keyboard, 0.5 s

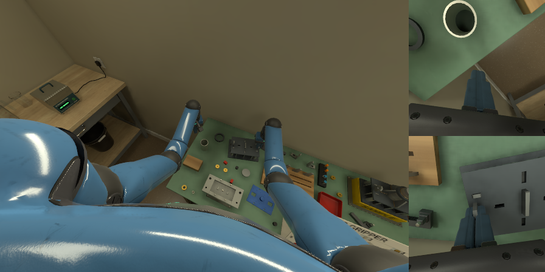R 344 816 434, -1 100 0, -99 -1 16, 6. L -58 783 530, 0 100 1, -97 0 -26, 0. Base. Camera 902, 0 85 53, 100 0 0

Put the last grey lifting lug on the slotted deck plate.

R> a2 f2 x6
